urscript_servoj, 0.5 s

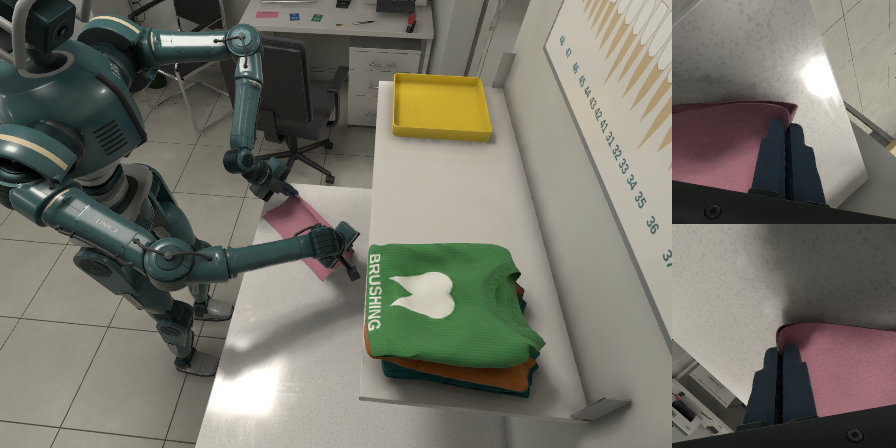R joints 68 22 -77 48 -79 53 -125, 647 -99 946, 24 55 -80, -58 -58 -57, 2. L joints 92 11 -124 103 -129 79 57, 478 78 949, 55 26 -80, 58 57 58, 2. Torso joints 506. Base. Camera 663 -710 1813, -5 62 -78, 100 7 0
servoj([1.1837, 0.3777, -1.3496, 0.8455, -1.3875, 0.9326, -2.1777]) # right
rq_move(250) # right
servoj([1.6088, 0.1974, -2.1686, 1.7987, -2.2533, 1.3713, 0.9931]) # left
rq_move(250) # left
set_torso([0.506])
set_base([0.000, 0.000, 0.0000])

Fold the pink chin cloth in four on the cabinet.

servoj([1.1771, 0.2544, -1.3273, 0.6397, -1.3621, 0.9344, -2.2863]) # right
rq_move(255) # right
servoj([1.5792, 0.2206, -2.1966, 1.7471, -2.2917, 1.3169, 0.9678]) # left
rq_move(255) # left
set_base([0.000, 0.000, -0.0001])
